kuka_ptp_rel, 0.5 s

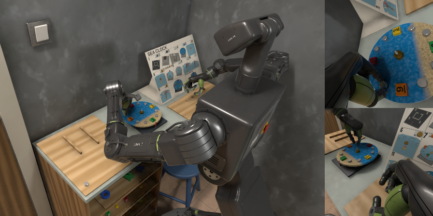R joints -6 86 -19 97 147 -47 -42, 375 -345 96, -20 61 -77, 91 40 9, 13, tips 17 27 107, 17 67 108, 6 43 74, -10 40 66, -21 39 60. L joints 51 8 -47 72 56 -72 -27, 545 -34 54, 0 2 -100, -37 93 2, 4, tips 16 -33 124, 16 -59 125, 7 -45 62, -10 -43 56, -22 -42 50. Torso joints 445. Base. Camera -164 679 864, 45 -65 -61, -77 -63 9

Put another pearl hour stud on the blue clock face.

R: PTP_REL {A1 0.05, A2 -0.04, A3 -0.01, A4 -0.03, A5 -0.06, A6 -0.04, A7 0.04}
R: GRIP(13.6)
L: PTP_REL {A1 -0.08, A2 -0.08, A3 -0.05, A4 -0.23, A5 -0.04, A6 0.20, A7 -0.14}
L: GRIP(0.0)
L: SET_thumb({thumb_x 0.7, thumb_y 5.7, thumb_z 2.3})
L: SET_index({index_x -0.7, index_y -6.3, index_z 2.9})
